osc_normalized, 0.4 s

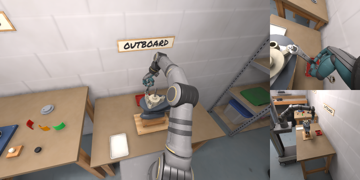R 556 -75 303, -26 -22 -94, 55 77 -33, 3, tips 15 27 91, 15 47 91, 6 38 53. Base. Head -12 44. Camera 21 141 818, 70 -15 -69, -21 -98 0

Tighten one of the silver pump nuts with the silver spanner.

[-0.042, 0.017, 0.000, -0.002, -0.001, 0.014, 1.00, 0.000, 0.000, 0.000, 0.000, 0.000, 0.000, 0.000, 0.000, 0.000, 0.000, 0.000, 0.000, 0.000, 0.000]
